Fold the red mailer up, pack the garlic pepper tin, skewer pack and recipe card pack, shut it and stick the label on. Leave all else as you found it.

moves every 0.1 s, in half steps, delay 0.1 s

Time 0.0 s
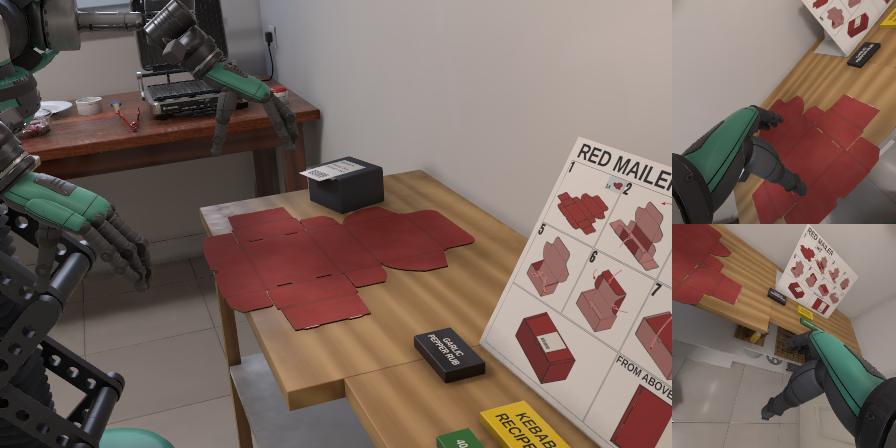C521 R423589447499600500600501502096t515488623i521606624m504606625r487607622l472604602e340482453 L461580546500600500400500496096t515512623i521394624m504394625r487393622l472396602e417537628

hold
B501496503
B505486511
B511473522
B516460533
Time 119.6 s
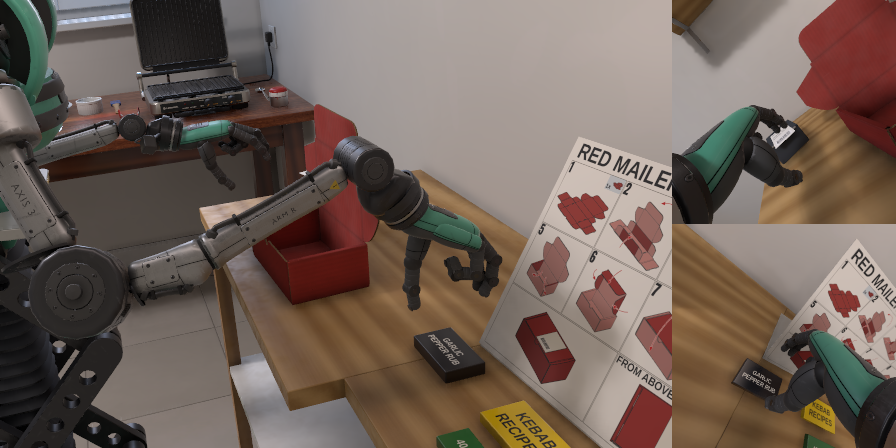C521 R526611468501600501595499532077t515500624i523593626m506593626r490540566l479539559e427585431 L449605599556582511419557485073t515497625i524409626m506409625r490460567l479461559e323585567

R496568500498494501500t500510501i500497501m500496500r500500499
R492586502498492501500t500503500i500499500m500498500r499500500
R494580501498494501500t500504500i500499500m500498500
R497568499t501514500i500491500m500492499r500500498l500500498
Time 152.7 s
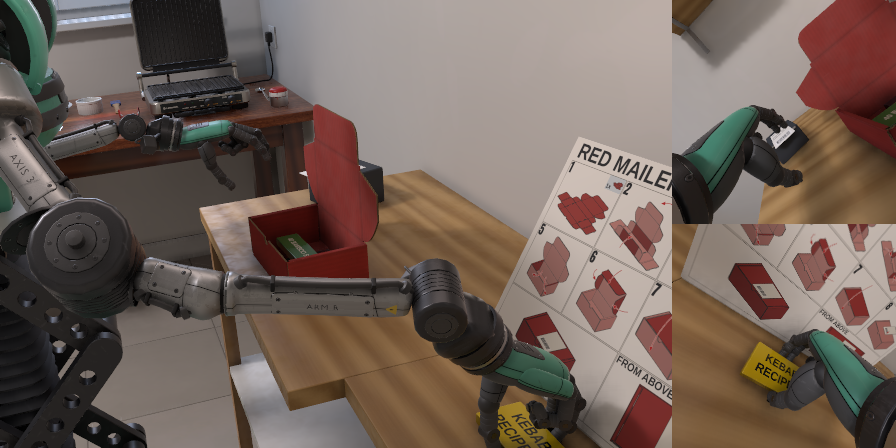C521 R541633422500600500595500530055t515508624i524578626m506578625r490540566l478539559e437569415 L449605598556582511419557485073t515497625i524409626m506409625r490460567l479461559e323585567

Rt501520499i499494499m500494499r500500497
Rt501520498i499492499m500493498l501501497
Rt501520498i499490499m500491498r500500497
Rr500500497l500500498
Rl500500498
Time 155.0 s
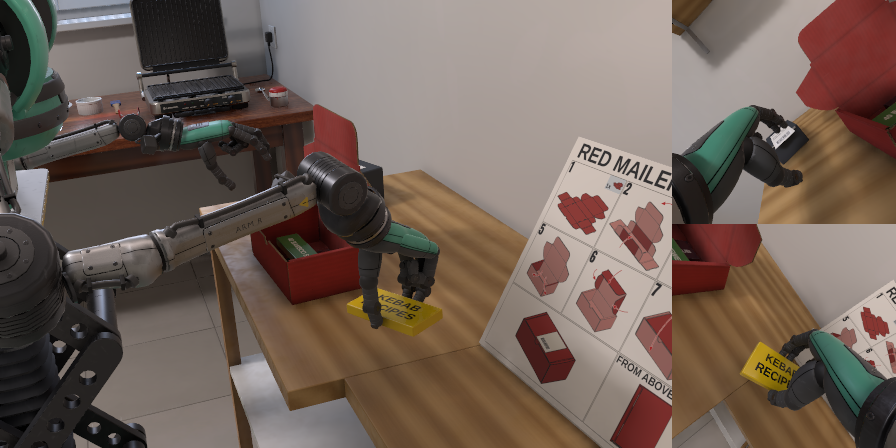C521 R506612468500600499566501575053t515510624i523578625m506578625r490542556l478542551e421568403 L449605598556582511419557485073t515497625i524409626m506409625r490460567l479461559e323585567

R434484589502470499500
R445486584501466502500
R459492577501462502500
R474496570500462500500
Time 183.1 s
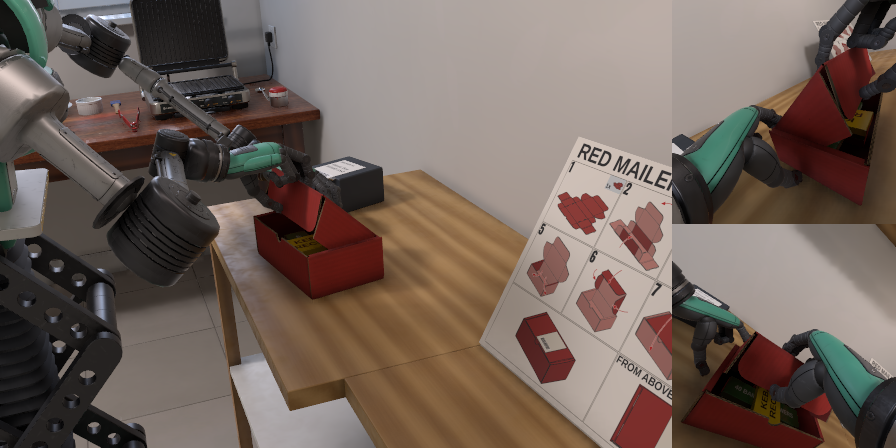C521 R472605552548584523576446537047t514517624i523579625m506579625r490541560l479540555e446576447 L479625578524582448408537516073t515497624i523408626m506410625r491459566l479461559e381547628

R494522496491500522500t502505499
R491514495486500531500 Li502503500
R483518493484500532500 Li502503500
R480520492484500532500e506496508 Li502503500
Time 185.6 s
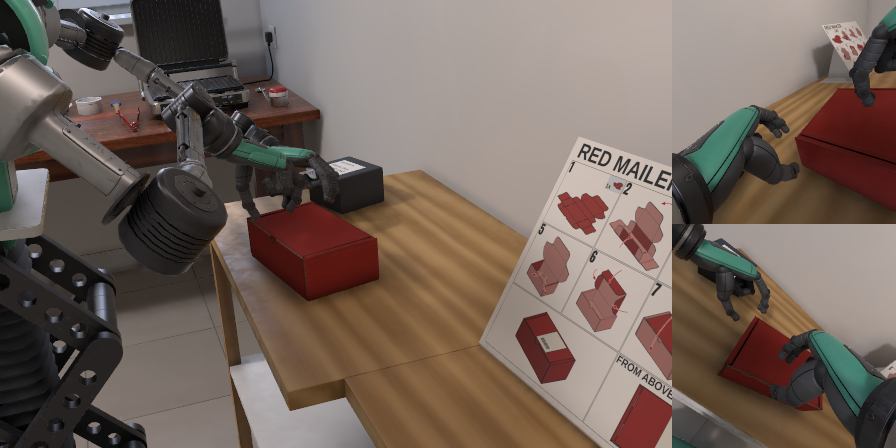C521 R464608548506600502590494543043t515518625i523575625m506576625r490540566l478539559e448575451 L479620586527582450409538514044t515483624i524423625m506424625r491459566l479461560e377545629

Lt500501500i500502500m500501500r499500500l500501500e482526495
Lt500498500i500504500m500503500e481526493
Li500502499m500501500e483528493
Lt501484497i499508498m500507498r500500498l500499498e483526493
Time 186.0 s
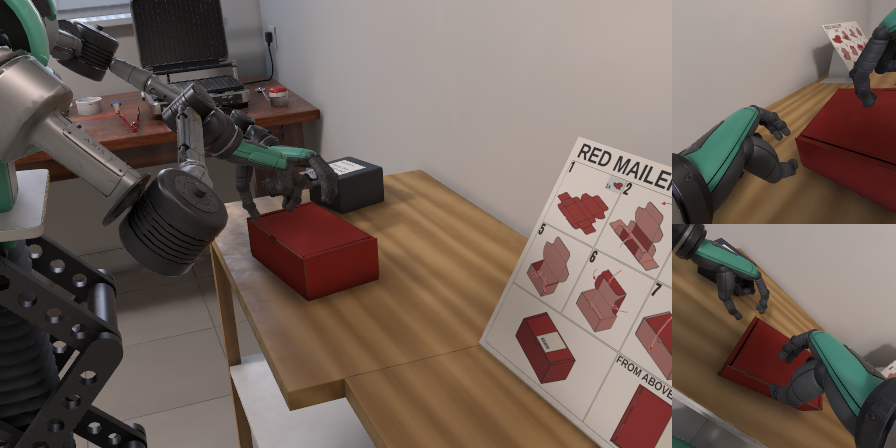C521 R464608548506600502590494543043t515518625i523575625m507576625r490540566l478539559e448574451 L480619586526582450409538514038t515480624i524428625m506427625r490460566l479461560e373550628

Lt500499500i500501500m500501500r500500501l500499500e484528490
R505498496500492500500t500505500i500496500m500495500 L494496505503494496500t500496499i500502500m500502500r501500500e472522493
R516496488500478500500 L481490516508482489500t499506501i501497501m500499501r500500501l500500501
R526498481498466501500t500505500i500496500 L469488524514472482500t500503501
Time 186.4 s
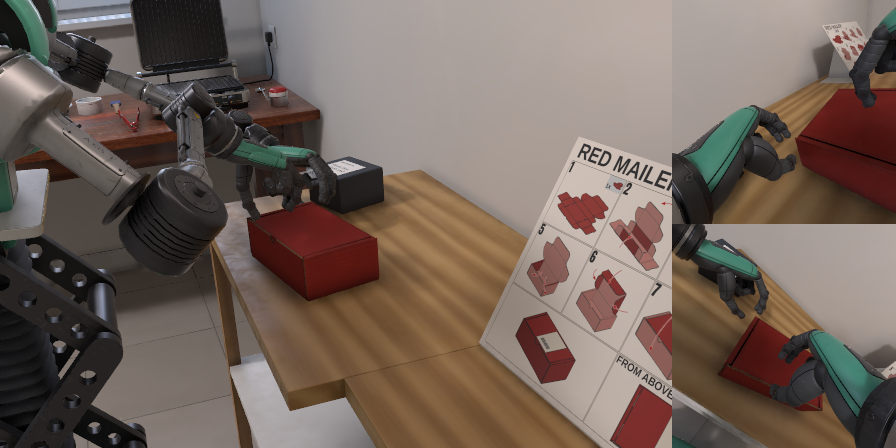C521 R465608548506600503588494547038t515520625i523574625m507574625r490540566l478539559e449573449 L479619587529582452409539512029t515474623i523431625m506430624r490460566l478460559e367554627

R532496478498462501500t500501500i501500500m499500500 L466486525517468481500m500499501
R532496478498460501500t501506499i500497500m500497500r500500499 L466488525517468481500
R533496480500460500500t500500499i500501500m499500500r499500500 L466488525516468481500
R534496479500462500500t500506499i499497500m500497500r500500499e516462455 L466488527516466481500
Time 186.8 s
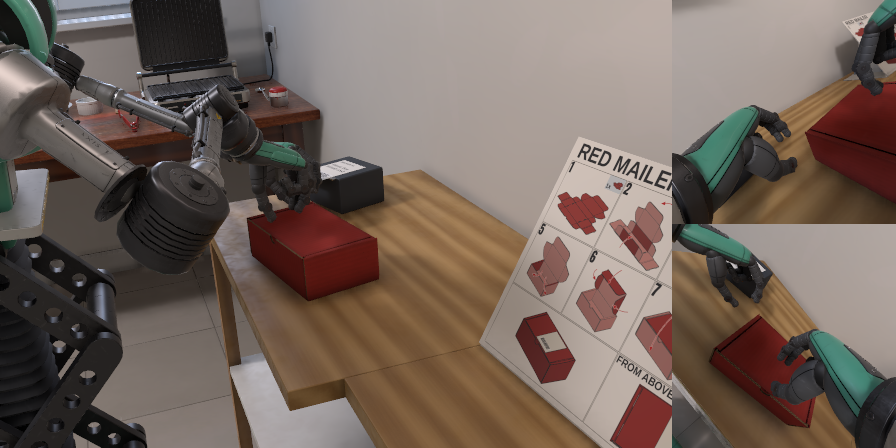C521 R471607543504600502572495569030t515525624i524571625m506570625r490540566l478539559e452567438 L473616593549582470414551498033t515477624i524429625m506429625r490460566l478461559e351559624

R532496478498462501500t500499500i500499500m500499500r500500501 L467488529516466481500
R532494478498462501500t500503500i500498500m500498500r501500500 L467488529517466481500e429554434
R533494480498460501500t501509498i500495499m500495498r500500498l501501498 L466488527517466481500e434556423
R533496480500460500500t500498500i500499500m500500501r499500500l501500501 L475492526517466481500e444564407
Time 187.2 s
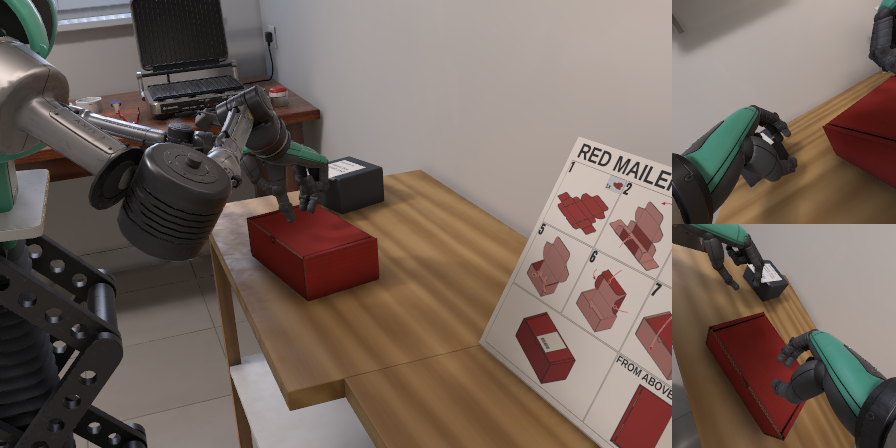C521 R478607539503600502551497586027t515527624i523569625m506569625r490540566l478539559e455560432 L466613599564576493423563485034t515477624i524429625m506429625r490460566l478461559e336569611

R532498478498462501500t500496501m500501501r500500501 L488500526515466480500e467578389
R532496478498462501500 L505506524515466480500e491582376
R534496479498462501500i500501500m500501500 L515514522516468481500e513570389
R533496480500460500500 L521516521518468482500e531552421
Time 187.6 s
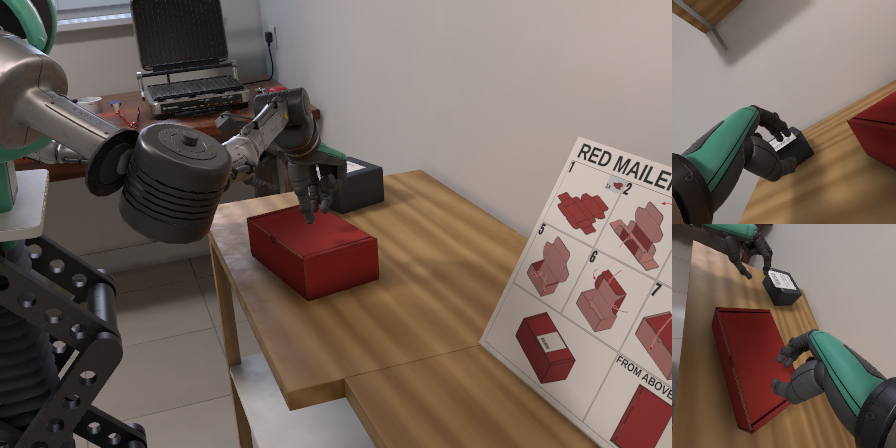C521 R484606535502600502525498597028t515525624i523568625m506568626r490540566l479539560e457554429 L465613605573566517438574476034t515477624i524429625m506429625r490460566l478461559e333584589

R532498478498460501500 L523518520517468481500e542536453
R533498480498460501500 L525514519517466481500e549530472
R531496481498462501500 L525512519516468481500e555526476
R531498481497462499500 L519512517513474485500
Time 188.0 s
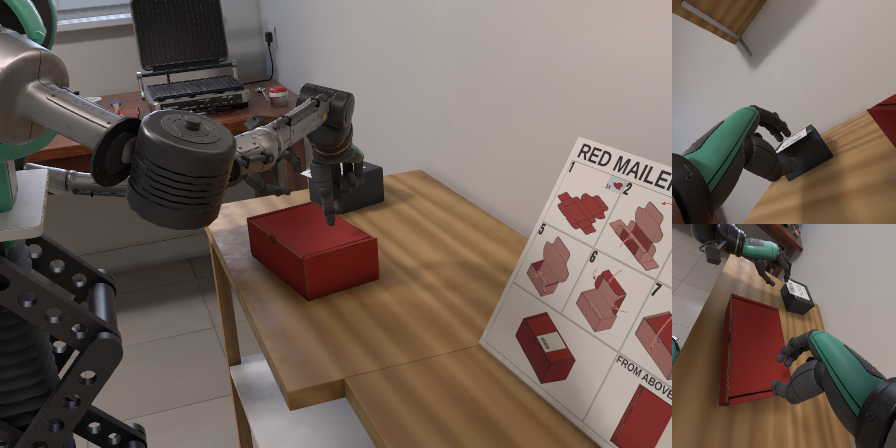C521 R491606530500600501497499600029t515525624i523568625m506569625r490540566l479539560e458553431 L470616611574553541454585473034t515477624i524429625m506429625r490460566l478461559e342591581

R533496480497460499500 L509506509507486492500
R530498479498460501500
R530496479498460501500
R525496483500468500500 L500500500500500500500
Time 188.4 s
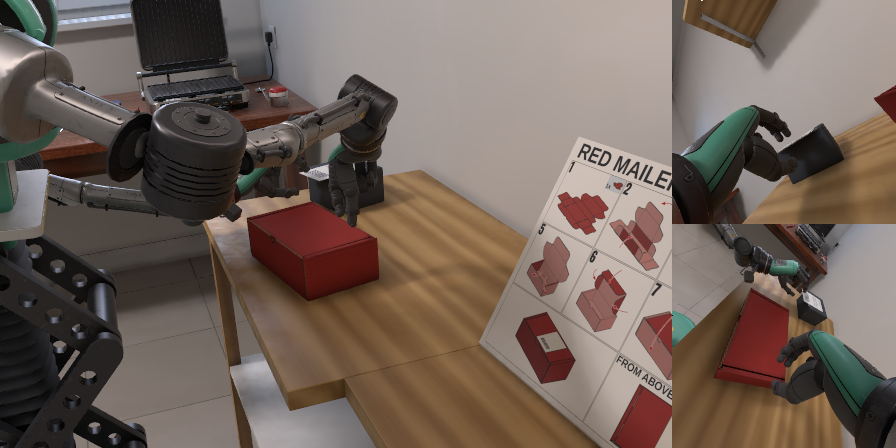C521 R498605526500600500470500595029t515525624i523568625m506569625r490540566l479539560e461552437 L471617613573547550461588473034t515477624i524429625m506429625r490460566l478461559e345592580

R514498493500482500500
hold
hold
hold
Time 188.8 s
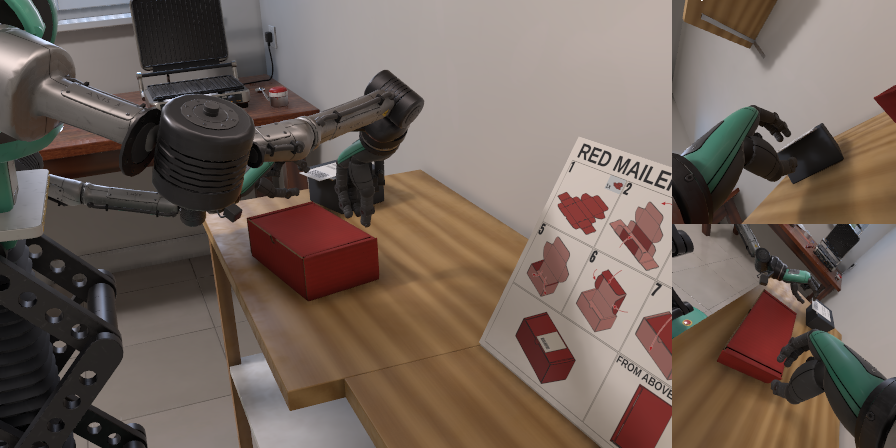C521 R500605525499600500459500591029t515525624i523568625m506569625r490540566l479539560e462551440 L472617613573547550461588473034t515477624i524429625m506429625r490460566l478461559e346592580

L512500507t500499500m500501500
L527500516t500494499i499502500m500503499r500500499l501500499
L535500518t500498500i500502500m500502500r500500501l501500500
L533500518500498500500t500497500i500502500m500502500r500501500
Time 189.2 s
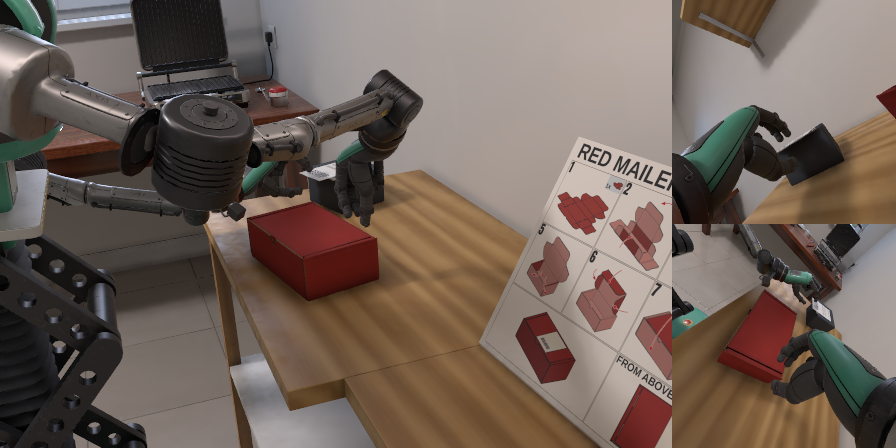C521 R500605525500600500459500591029t515525624i523568625m506569625r490540566l479539560e462551440 L475617615573547550461588473029t515474624i524430625m506430625r490460565l479461559e350593581

L520498510t501493499i500504499m500504499r500500498l500500499
R499498498 L508498503t500501500i500501500m500501500r500500501l500500501
Lm500499500r500500501l500500501
Lt499501501i500500501m500501501
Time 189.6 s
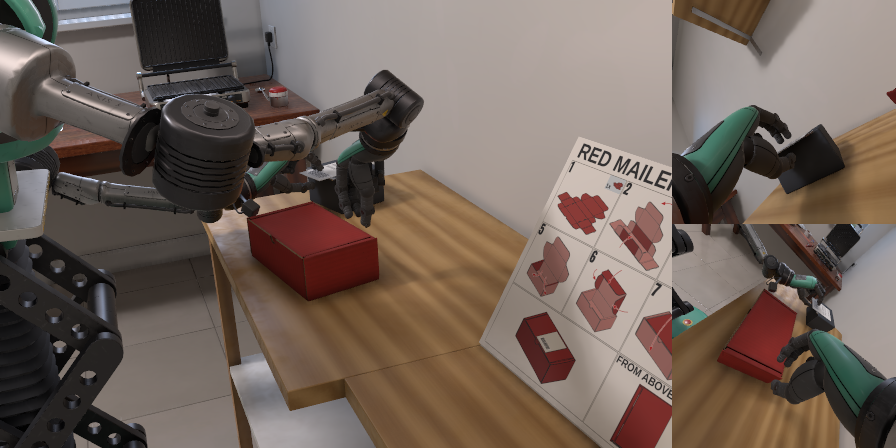C521 R500605525500600500459500591029t515525624i523568625m506569625r490540566l479539560e462551439 L479617617572547551462588473024t516472624i524433625m506433625r490460566l479461559e353593581

Lt500497500i500504500m500504500
Lt500496500
Lt500495500i500505500m500505500
Li500504500m500505500
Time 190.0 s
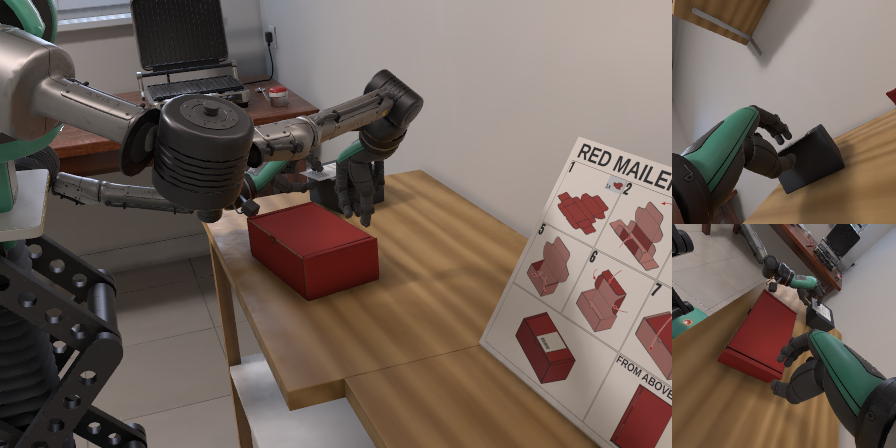C521 R500605525500600500459500591029t515525624i523568625m506569625r490540566l479539560e462551439 L479617617572547551462588473020t515471624i524436625m506436625r490460566l479461560e353593581

Lt500497500i500504500
Lt500496500i500505500m500505500
Lt500496500i500505500m500505500
Lt500496500i500505500m500505500
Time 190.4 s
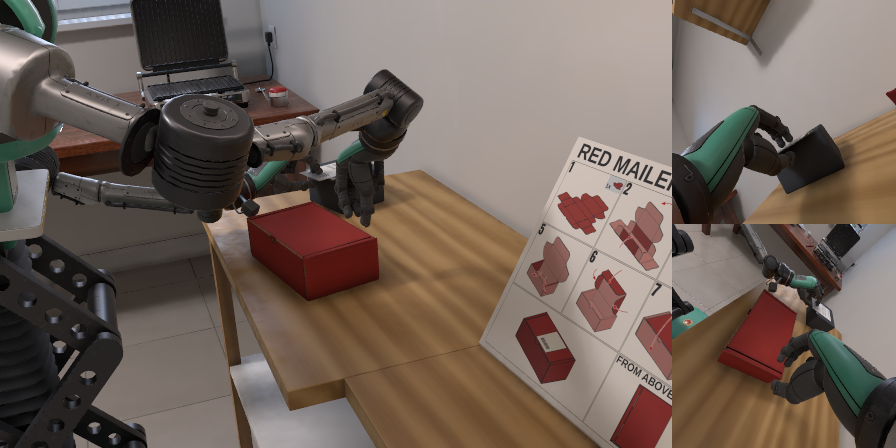C521 R500605525500600500459500591029t515525624i523568625m506569625r490540566l479539560e462551439 L479617617572547551462588473010t515466624i524441625m506442625r490460566l479461560e353593581

Lt500496500i500505500m500500499
Lt500496500i500501500m500499500
Lt500496500
Lt500496500
